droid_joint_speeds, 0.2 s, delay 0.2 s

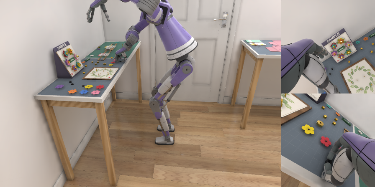R joints 80 20 -96 122 11 -100 98, 379 28 796, 5 0 -100, 100 0 5, 3, tips 18 33 106, 19 59 108, 6 44 65, -10 41 58. L joints 44 106 16 124 100 -78 38, 399 325 1180, 0 0 -100, -100 0 0, 96, tips 15 12 123, 21 -106 124, 4 -106 125, -13 -107 122. Torso joints 414. Base. Camera -70 1551 1346, 17 -86 -48, -99 -16 -5

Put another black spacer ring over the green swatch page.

[0.03, 0.00, 0.06, 0.07, 0.05, -0.07, -0.03, 1.00, 0.000, 0.000, 0.000, 0.000, 0.000, 0.000, 0.000, 0.005, -0.002, 0.000, 0.006, -0.006, 0.00, 0.00, 0.00, 0.00, 0.00, 0.00, 0.00, 0.00, 0.000, 0.000, 0.000, 0.000, 0.000, 0.000, 0.000, 0.000, 0.000, 0.000, 0.000, 0.000, 0.000, 0.000, 0.000, 0.00]
